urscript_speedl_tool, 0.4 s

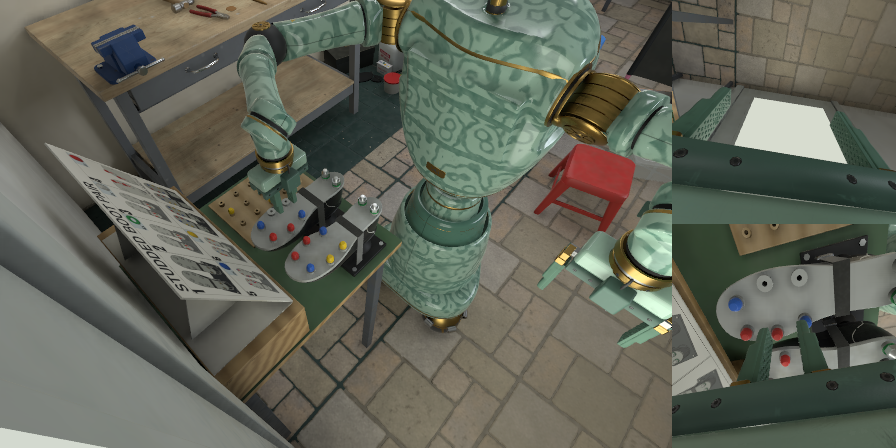R -123 637 508, 0 100 -1, 69 0 72, 28. L 343 523 216, 0 100 0, 69 0 -73, 110. Base. Camera 830, -2 82 58, 100 2 0

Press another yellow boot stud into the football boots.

speedl(in_tool([0.229, -0.046, 0.038, 0.00, 0.00, 0.00]), a=5) # right
rq_move(190) # right
speedl(in_tool([0.000, 0.000, 0.000, 0.00, 0.00, 0.00]), a=5) # left
rq_move(0) # left
set_base([0.000, 0.000, 0.000])
